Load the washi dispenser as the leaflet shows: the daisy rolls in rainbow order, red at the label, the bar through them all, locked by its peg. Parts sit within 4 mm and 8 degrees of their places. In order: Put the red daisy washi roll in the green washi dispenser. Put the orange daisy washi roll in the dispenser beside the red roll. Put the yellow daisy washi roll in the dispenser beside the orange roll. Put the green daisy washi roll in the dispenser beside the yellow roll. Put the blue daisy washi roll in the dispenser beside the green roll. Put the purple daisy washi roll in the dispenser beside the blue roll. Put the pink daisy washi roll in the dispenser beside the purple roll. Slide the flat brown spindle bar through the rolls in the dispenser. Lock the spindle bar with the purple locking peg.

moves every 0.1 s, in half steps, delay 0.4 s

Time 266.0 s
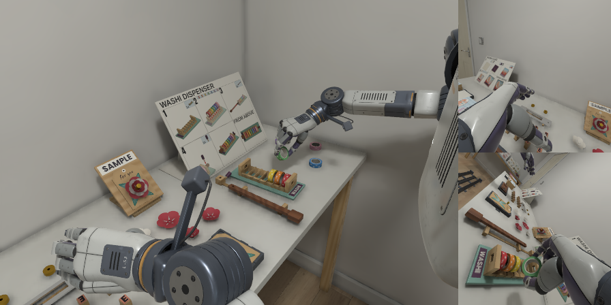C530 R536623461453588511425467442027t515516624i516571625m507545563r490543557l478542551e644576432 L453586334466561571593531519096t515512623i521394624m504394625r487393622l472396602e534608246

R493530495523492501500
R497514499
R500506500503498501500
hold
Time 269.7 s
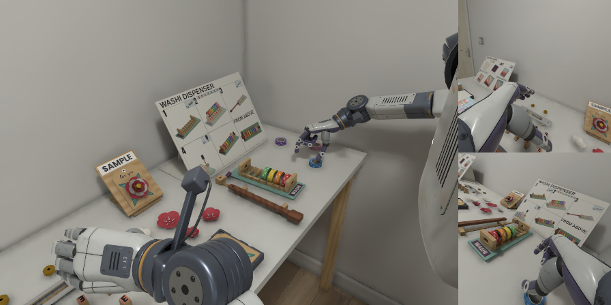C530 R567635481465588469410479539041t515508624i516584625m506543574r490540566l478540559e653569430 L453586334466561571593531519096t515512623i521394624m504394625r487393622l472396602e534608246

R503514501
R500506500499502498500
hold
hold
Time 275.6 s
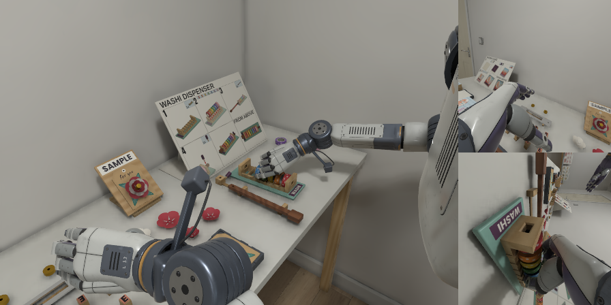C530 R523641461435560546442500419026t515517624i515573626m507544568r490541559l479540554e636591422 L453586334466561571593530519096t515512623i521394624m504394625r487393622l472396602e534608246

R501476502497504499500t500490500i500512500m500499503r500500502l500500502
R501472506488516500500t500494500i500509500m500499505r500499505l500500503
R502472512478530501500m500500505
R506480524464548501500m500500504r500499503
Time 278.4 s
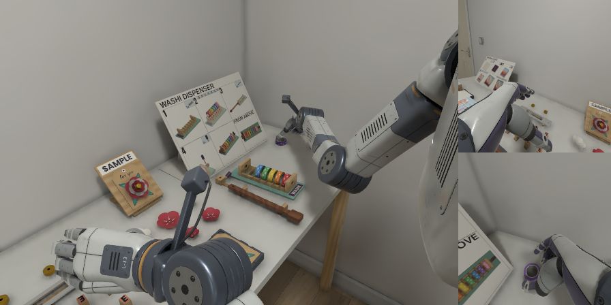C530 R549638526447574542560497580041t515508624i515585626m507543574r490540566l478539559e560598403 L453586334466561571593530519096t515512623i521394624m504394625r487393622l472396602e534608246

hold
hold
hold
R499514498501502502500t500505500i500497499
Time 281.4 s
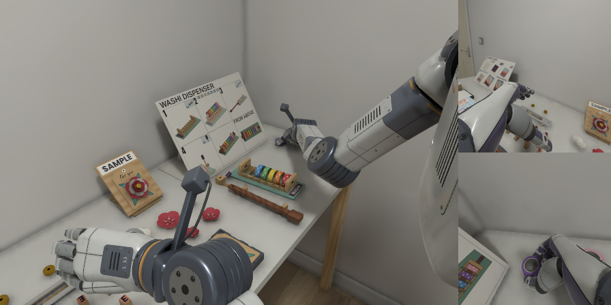C530 R549645526448573545565500576026t515517624i515573625m507544567r490541560l479541554e559597404 L453586334466561571593530519096t515512623i521394624m504394625r487393622l472396602e534608246

R472474454519422455500t501507499i501493499
R467488443523420458500t501508499m500500499l500500499
R464496435524420460500t501509499i501492498m500500498r499501498e643530504
R463500432526420461500t501509499i501491498m500500497l500501498e643514515
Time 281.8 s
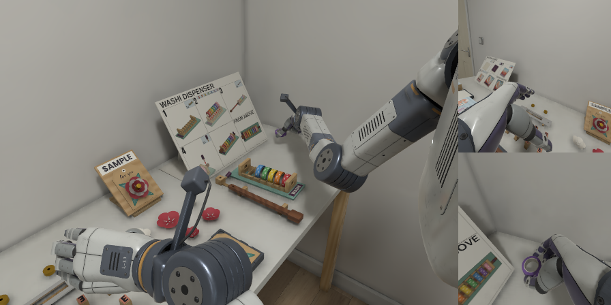C530 R548633523450579535543487589026t515517624i515573625m507544568r490541560l479541554e571604402 L453586334466561571593530519096t515512623i521394624m504394625r487393622l472396602e534608246

R462502430530420463500m500500497r500501498l500501498
R463502429531420465500r500501498
R463502429535422467500m500501498
R466500430536422469500
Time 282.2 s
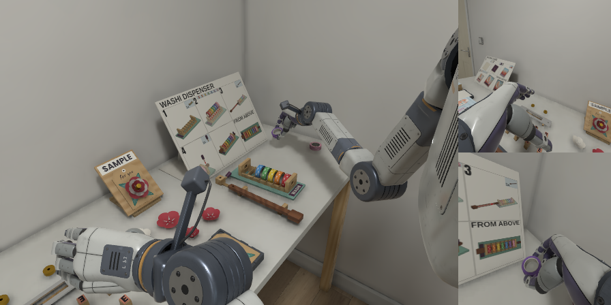C530 R541630512460589524485469594026t515518624i515573625m507544566r490542559l478541553e596610402 L453586334466561571593530519096t515512623i521394624m504394625r487393622l472396602e534608246

R466500430537422473500
R466500430541420475500
R466502430542420477500e565438565
R469502430544422480500
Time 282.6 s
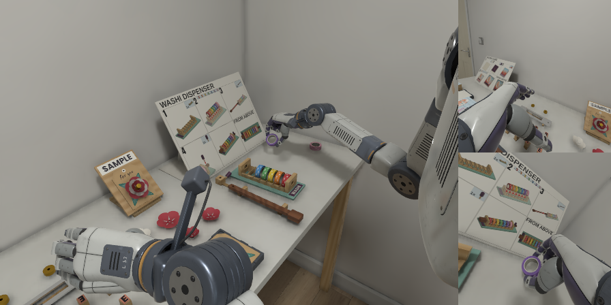C530 R534631497470592526433461563026t515518624i515573625m507545563r490543557l478542552e618606409 L453586334466561571593531519096t515512623i521394624m504394625r487393622l472396602e534608246

R469500430546422484500
R471502434545424487500e517448552
R473502437546422488500e502462540
R475502445548424492500
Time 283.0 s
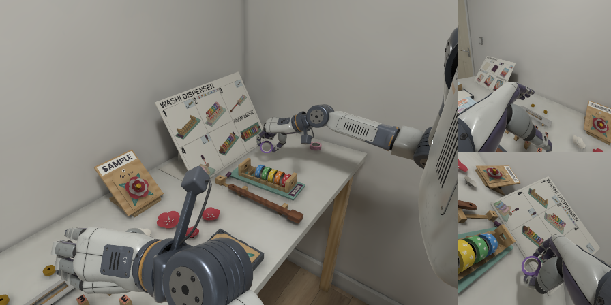C530 R527631484471589536406466508026t515518624i515573625m507545563r490543556l478542552e632594421 L453586334466561571593531519096t515512623i521394624m504394625r487393622l472396602e534608246

R481502458547426495500
R486504471543434499500
R494506485528454501500
R497506495514476501500
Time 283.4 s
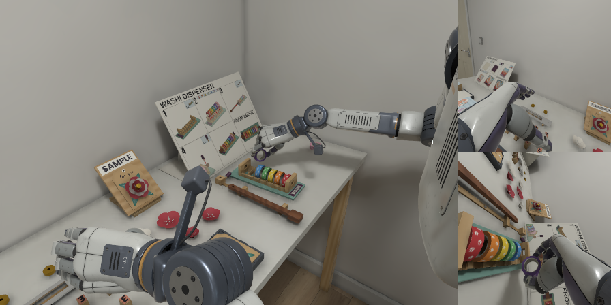C530 R521631470458579544415482451026t515518624i515573625m507545563r490543556l478542552e634586429 L453586334466561571593531519096t515512623i521394624m504394625r487393622l472396602e534608246

hold
R500504500
hold
hold
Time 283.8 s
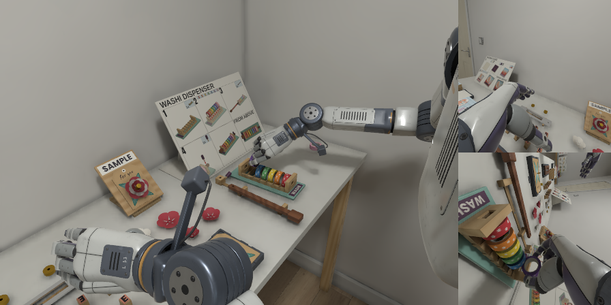C530 R518632465441569543440499420026t515518624i515573625m507545563r490543556l478542552e631586431 L453586334466561571593530519096t515512623i521394624m504394625r487393622l472396602e534608246

hold
R498514501499500498500
R497530499
R497538499499500498500
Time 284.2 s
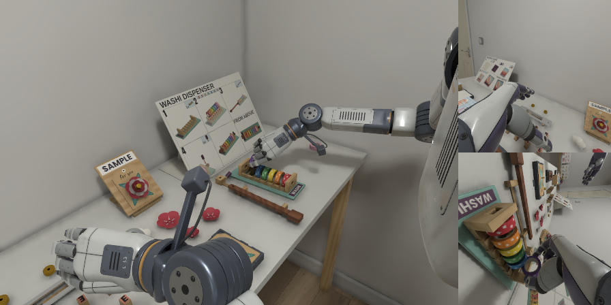C530 R518632465441568543442500419026t515518624i515573625m507545563r490543556l478542552e631586431 L453586334466561571593530519096t515512623i521394624m504394625r487393622l472396602e534608246

R500532500
R500522500
R500516500
hold
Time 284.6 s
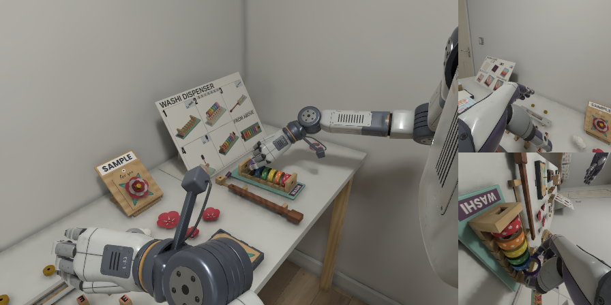C530 R518637465441569542442500419026t515518624i515573625m507545563r490543556l478542552e629588430 L453586334466561571593530519096t515512623i521394624m504394625r487393622l472396602e534608246

hold
hold
R501502502t501507499i500494499
Rt500502500i500498500
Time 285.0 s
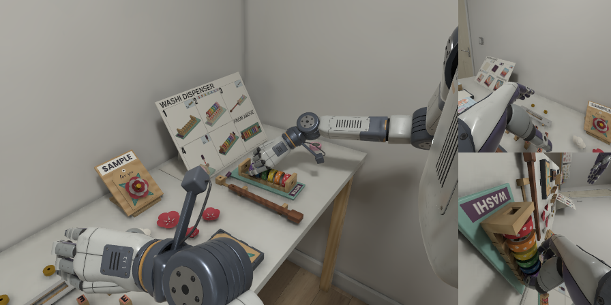C530 R518640465441569542442500419026t515518624i515573625m507545563r490543556l478542552e628590429 L453586334466561571593531519096t515512623i521394624m504394625r487393622l472396602e534608246

R501500502t500499500i500501500
R501494502t500497500i501503500
R503484501t500495500i500505500
R503472501497502499500t500490500i500512500m500499505r500499502l500500502
R505458504491516500500t500493500i500509500m500498507r500498506l501498505
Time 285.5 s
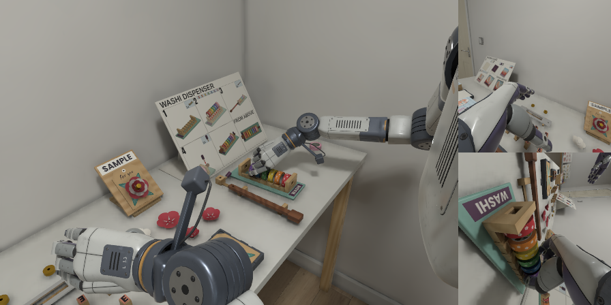C530 R518641465441569542442500419028t515517624i515574625m507545563r490543556l478542552e628590429 L453586334466561571593530519096t515512623i521394624m504394625r487393622l472396602e534608246

R509452509479534500500t500496500m500498507r500498506l500499503
R521464518467556502500m500500506r500499503l501498505
R532480530457572505500m500500505r500500502l500499504
R547492540452580508500r500500502l501499503
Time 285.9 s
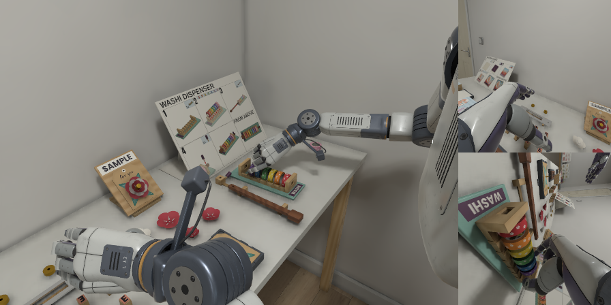C530 R519636466443570543439498421040t515509624i515584625m507544567r490542559l478541553e630587430 L453586334466561571593530519096t515512623i521394624m504394625r487393622l472396602e534608246

R556494549452580513500l500500502e534526449
R563498552454580516500r500500502e520550425
R567500557455582518500r500500502e503566409
R570500557457584521500e483572402
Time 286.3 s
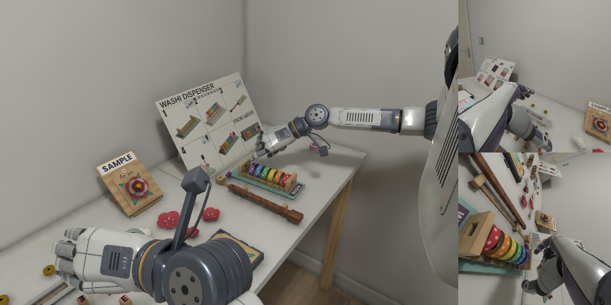C530 R525631471461581544411480458041t515508624i515585625m507543574r490541563l478539559e638585428 L453586334466561571593530519096t515512623i521394624m504394625r487393622l472396602e534608246

R573500558456584524500e461576400
R572500556461584528500
R570502557462582530500
R569502556465582533500
